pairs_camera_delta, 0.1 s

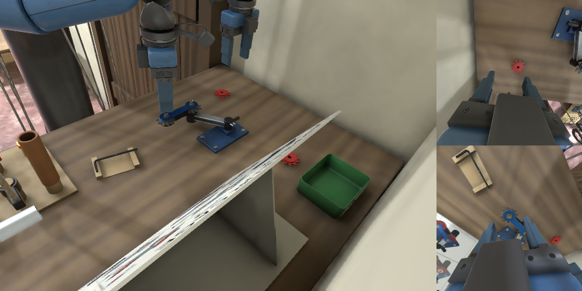R -117 -105 602, -6 73 68, -23 -67 70, 60. L 49 -250 773, -7 73 68, -73 43 -54, 62. Base. Camera 1276, 6 -73 -68

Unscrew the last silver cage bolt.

R: position x=+0 y=+1 z=+1 | L: position x=+0 y=+0 z=+0 rotation rx=+0.1 ry=-0.1 rz=-0.2 | base forward=+0 left=+0 turn_left=+0.0
